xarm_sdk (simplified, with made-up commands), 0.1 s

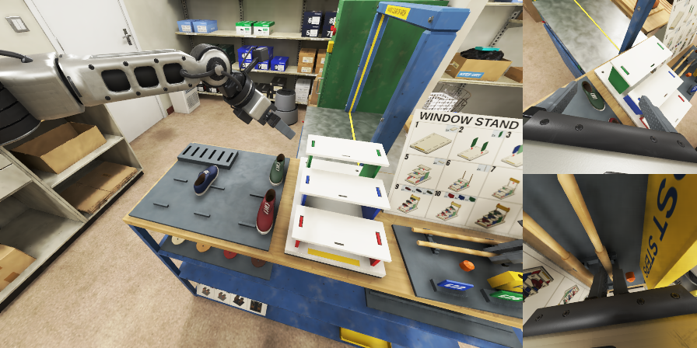R 315 -565 885, 11 56 -82, -98 19 0, 11. L 562 -37 1103, 33 -62 -71, -88 -47 0, 110. Base. Camera 122 1 1340, 72 0 -69, 1 -100 0
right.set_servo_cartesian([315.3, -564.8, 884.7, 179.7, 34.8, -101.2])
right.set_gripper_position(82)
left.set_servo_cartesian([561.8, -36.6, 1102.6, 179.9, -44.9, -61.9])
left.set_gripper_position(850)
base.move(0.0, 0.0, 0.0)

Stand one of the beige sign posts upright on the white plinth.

right.set_servo_cartesian([316.3, -560.9, 899.5, 180.3, 34.9, -100.9])
right.set_gripper_position(0)
